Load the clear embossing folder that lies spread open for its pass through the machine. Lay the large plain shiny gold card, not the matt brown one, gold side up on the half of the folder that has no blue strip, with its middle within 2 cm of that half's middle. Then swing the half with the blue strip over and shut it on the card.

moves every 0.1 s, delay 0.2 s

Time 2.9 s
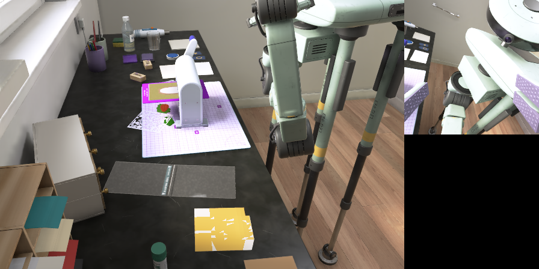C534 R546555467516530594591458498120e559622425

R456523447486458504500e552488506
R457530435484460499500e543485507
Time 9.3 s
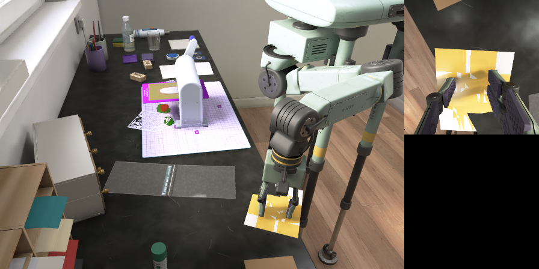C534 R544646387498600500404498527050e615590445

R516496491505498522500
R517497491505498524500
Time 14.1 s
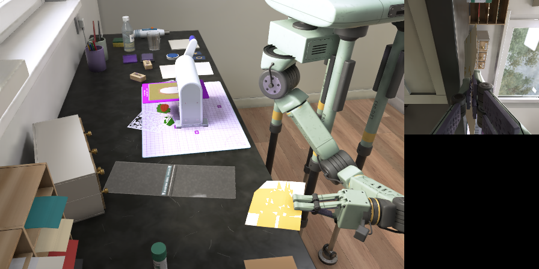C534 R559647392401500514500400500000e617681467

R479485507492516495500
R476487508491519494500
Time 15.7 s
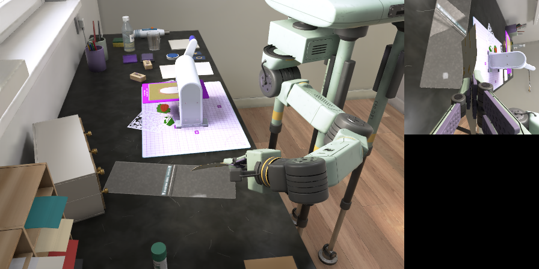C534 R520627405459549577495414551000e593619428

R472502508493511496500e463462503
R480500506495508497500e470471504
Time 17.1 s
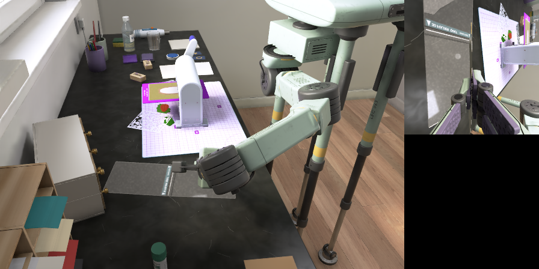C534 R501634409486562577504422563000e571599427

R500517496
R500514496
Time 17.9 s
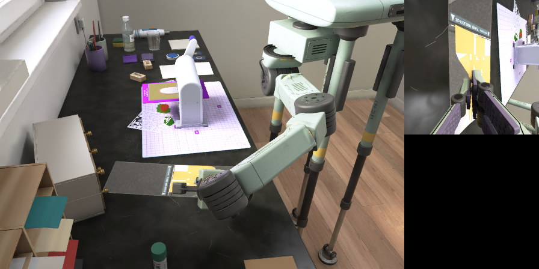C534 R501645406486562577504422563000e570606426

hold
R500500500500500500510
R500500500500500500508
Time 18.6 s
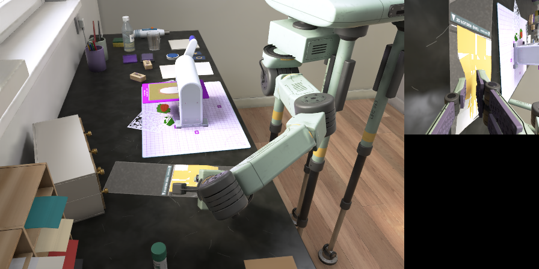C534 R501645406486562577504422563014e570606426

R500500498500499500500
R500500495500497500500
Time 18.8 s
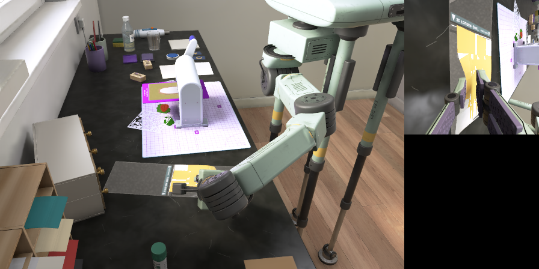C534 R501645406486562577504422563014e570606426

R500499490500494500500
R501499484500491500500
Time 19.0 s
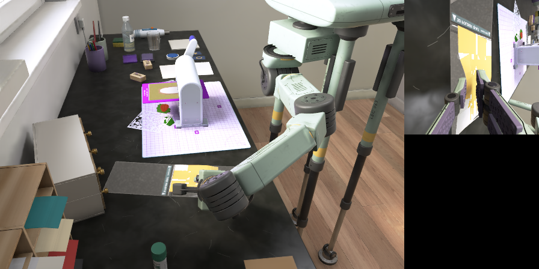C534 R501645405485562577503422563014e570606426

R501496480499489500500
R501492480497490499500
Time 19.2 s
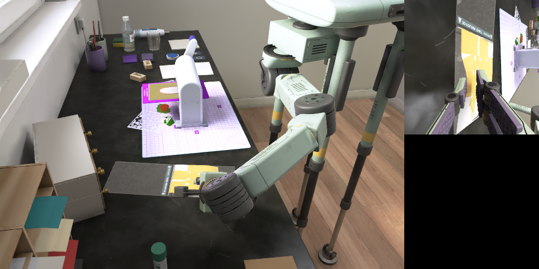C534 R501645403481562576500422563014e570606426

R498487486493494499500
R494482494488499498500e499474506
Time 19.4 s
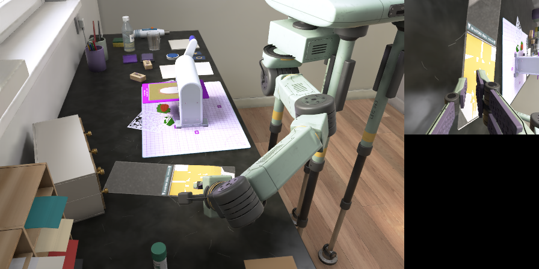C534 R501644398475563574495423563014e570606426

R489484505483504496500
R483490516480506495500
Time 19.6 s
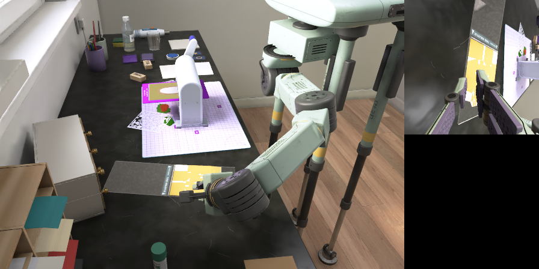C534 R500641396474567569492427568014e570604426

R479496522478507495500
R476498526477507495500e505469512
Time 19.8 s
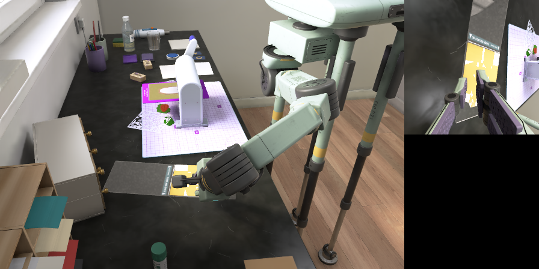C534 R498638398479577560492437578014e570597428

R475499526477507495500e501480508
R475500526478507495500e497488505
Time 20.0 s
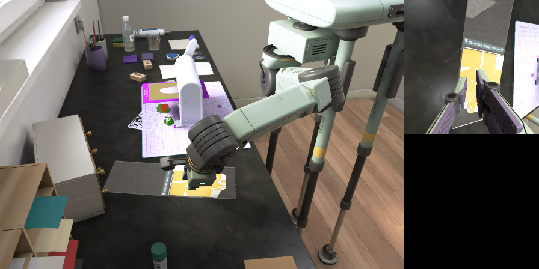C534 R493637403485587547494452587014e571589431

R475499526478507495500e492491504
R476499524478507495500e488495502
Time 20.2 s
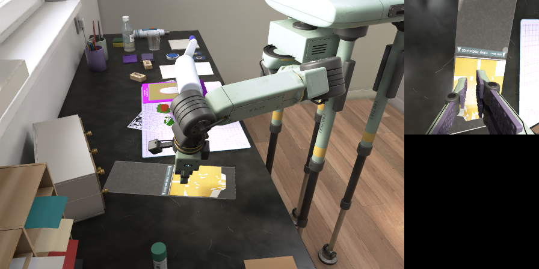C534 R487637408491594532498467595014e572584433

R480499520482506496500e487498500
R485500514488504497500e489499500
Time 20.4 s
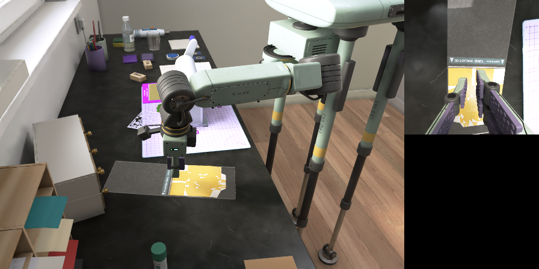C534 R482637414496599516502484599014e570582434

R492500508493502499500e493500500
hold
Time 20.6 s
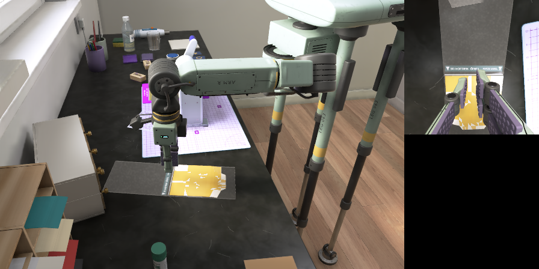C534 R478637418499600504506496600014e567582434

hold
hold
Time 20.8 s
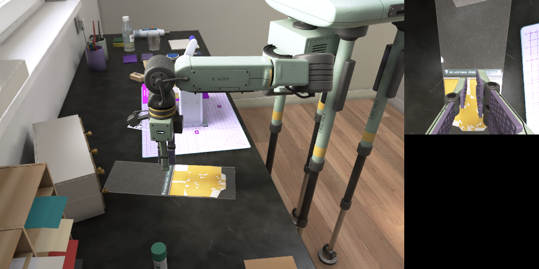C534 R476637419500600499507501600014e566582434

R500502500501500500540
R500505500500500500540e499508496
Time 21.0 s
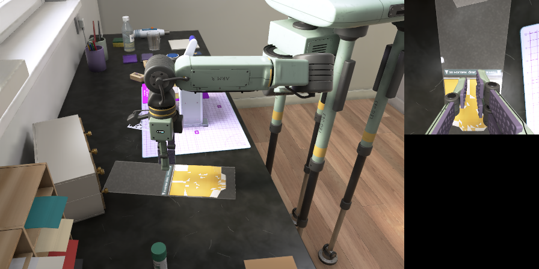C534 R477637419500600500507500600014e566582434

R500509500500500499540e500513494
R500512501500500500540e500515493
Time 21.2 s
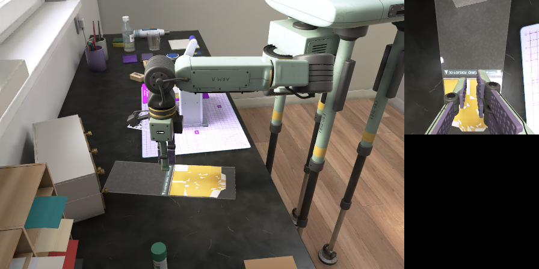C534 R477637419500600500507500600018e566582434

R500513501500500500540e501516493
R501513501500500500540e501515494
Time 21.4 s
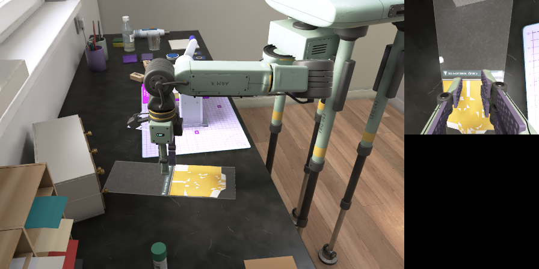C534 R477640419500600500507500600033e566585432

R500514501500500500535e501513495
R500514500e501514495
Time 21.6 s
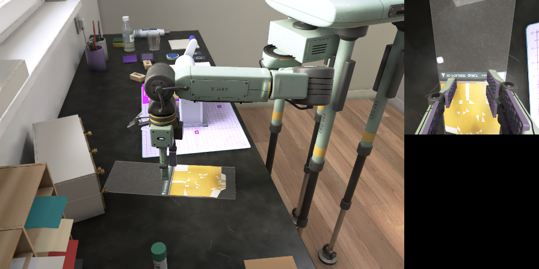C534 R477642419500600500507500600047e566588431

R501512500
R501511500
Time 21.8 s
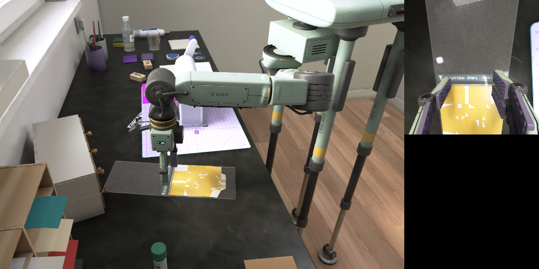C534 R477645420500600500507500600065e566591430

R502508498500499500500
R504505496500497500500
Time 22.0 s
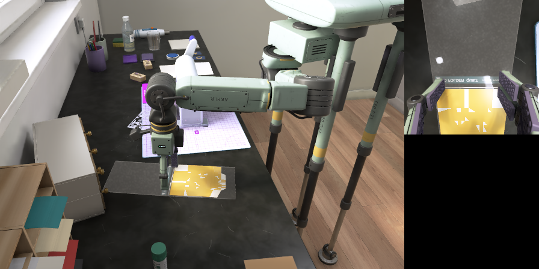C534 R477648420500600500507500600082e566594429

R508504491500494500500
R512504487500490500500
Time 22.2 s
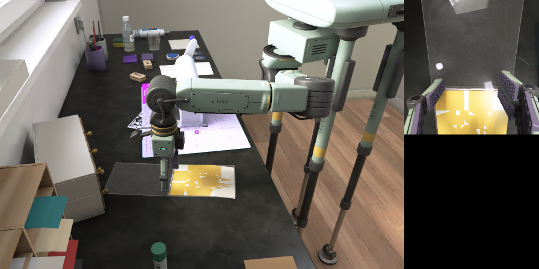C534 R477649419500600500506500600082e567594429

R517503482500485500500
R522503479499481500500
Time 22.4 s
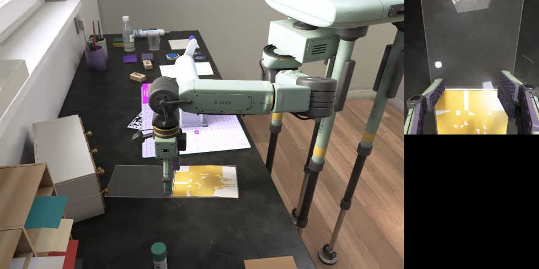C534 R479649417500600500501500600082e568594429

R524503478499478499500
R525503479499477499500
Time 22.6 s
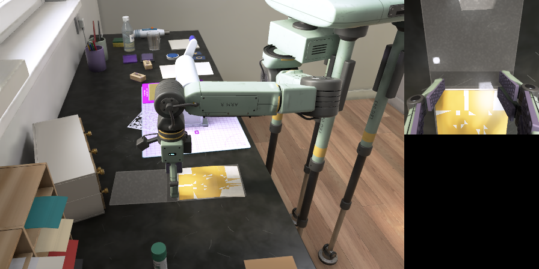C534 R483649414500600501488499599082e571594429

R524503481499476500500
R523503483499475500500
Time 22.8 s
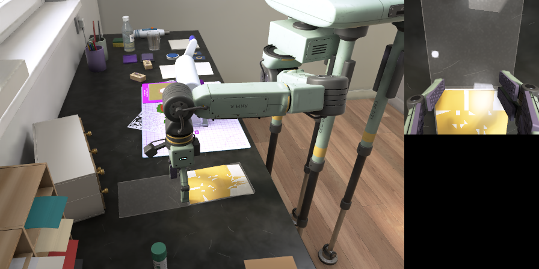C534 R488649409500600501472499596082e575594429

R522503486499475499500
R521503488500475499500
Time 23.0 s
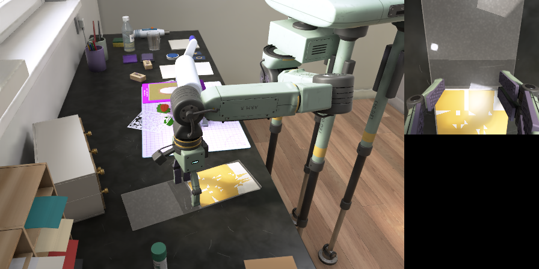C534 R491649407499600501460499592082e579593430

R520503490500475499500
R519503492499475499500e515503502
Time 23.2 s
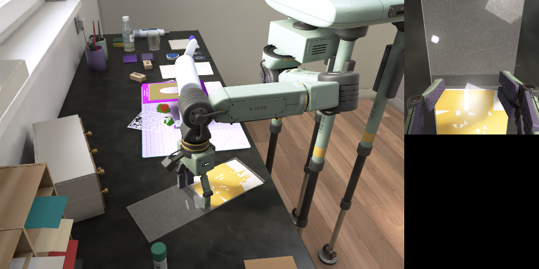C534 R497649403500600501440499580082e582592431

R519503494499475499500e516510500
R518503495500475499500
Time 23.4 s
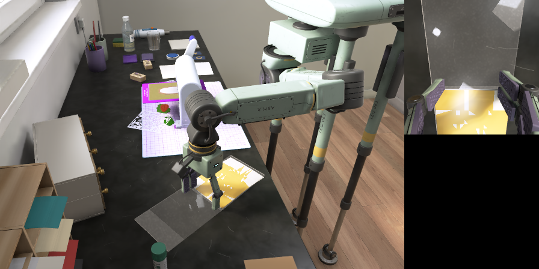C534 R501649401500600501426499568082e585591432

R517503496500475499500
R516503497499475499500
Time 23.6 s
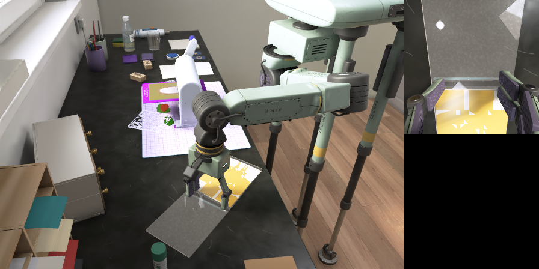C534 R505649400499600500415499553082e589593432

R515503498499475499500
R515503499500475499500e513503503
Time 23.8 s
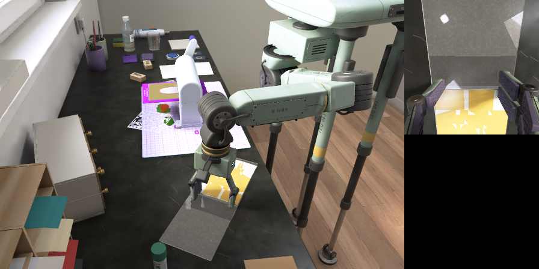C534 R508649400499600500407499537082e591592433

R515503500500475499500e513510501
R514503501500475499500e513505503
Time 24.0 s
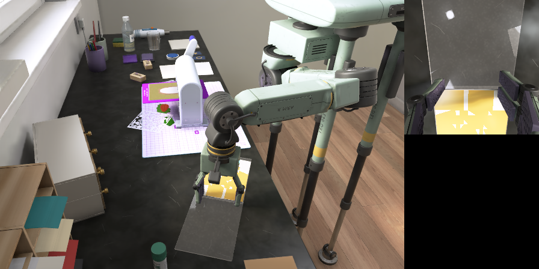C534 R511649399499600500402499519082e594591434

R514503502500475499500
R513503503500476499500
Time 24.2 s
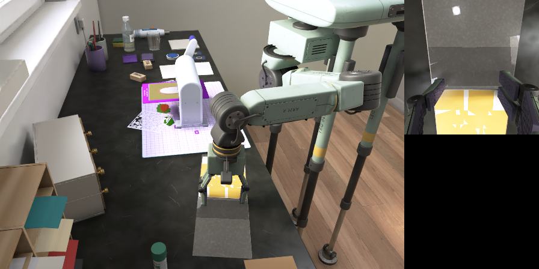C534 R514649399499600500400499501082e597593434

R513503503501475499500
R512503504501475499500e511502504
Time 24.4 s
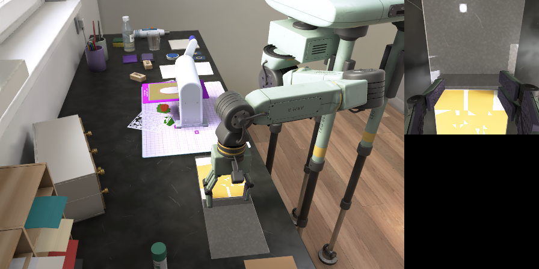C534 R516649400499600500401499488082e599592436

R512503504500476499500e512509502
R511503505500477499500e511505503
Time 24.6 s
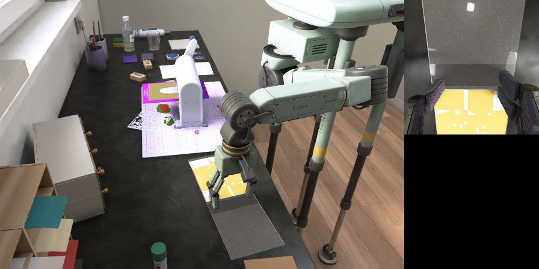C534 R519649401499600500406499465082e602591437

R510503504501479499500
R508502504501482499500
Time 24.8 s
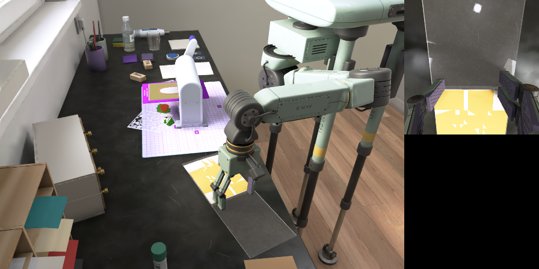C534 R521649401499600500412499453082e604592438

R507500503500487499500
R504498502500492499500
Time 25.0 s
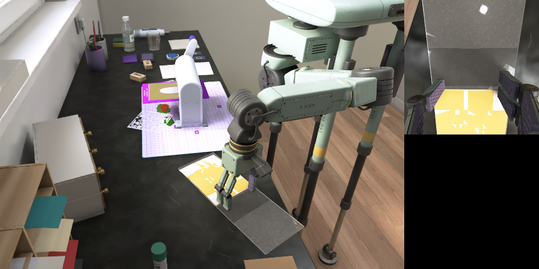C534 R523649403499600500422499438082e606592439

R502496501
R500496500
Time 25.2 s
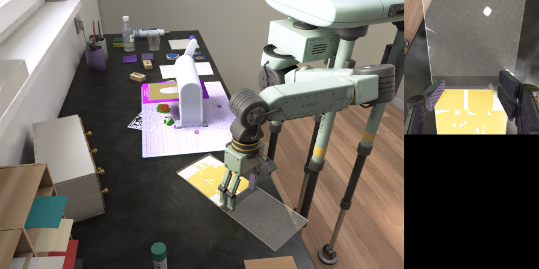C534 R525649403500600499427499431082e607591440

R500497500
hold
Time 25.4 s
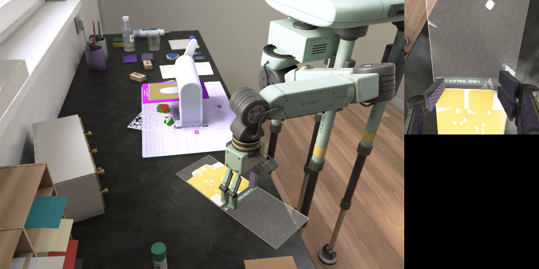C534 R525648403500600500429500430082e607590440

hold
hold
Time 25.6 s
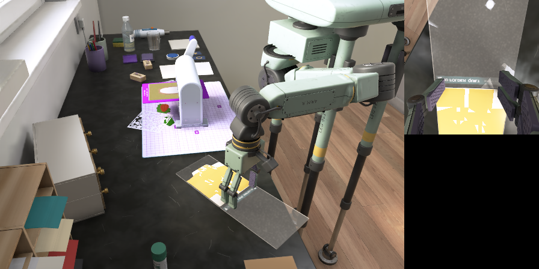C534 R525648403500600500429500430082e607590440

R500497500500500500460
R501493499500500501460
R506489494500502504460
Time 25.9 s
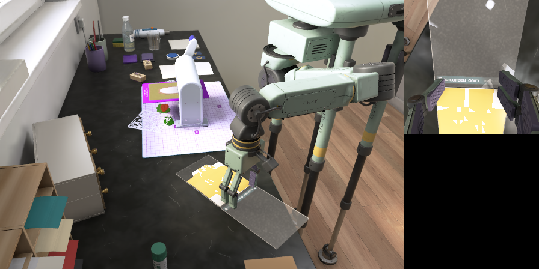C534 R525648403500600500429500430082e607590440

R513488487500505508460
R521490479500508514464
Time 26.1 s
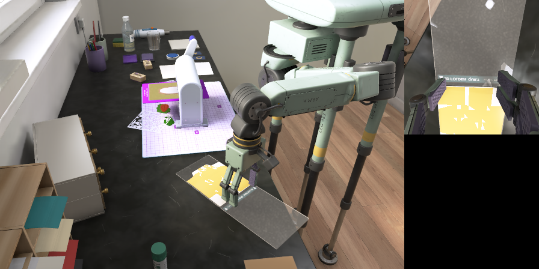C534 R525646403499600500428499430075e607589440

R528493473500510518500
R531494470500511520500
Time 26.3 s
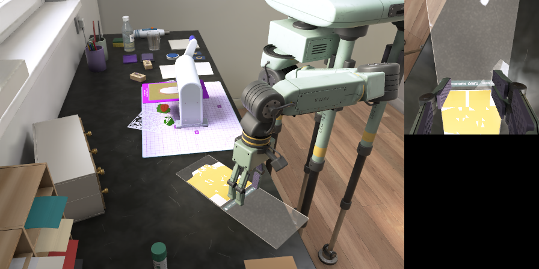C534 R528643399492600500425494434059e611591442

R532494468500511521500
R532495468499511521500
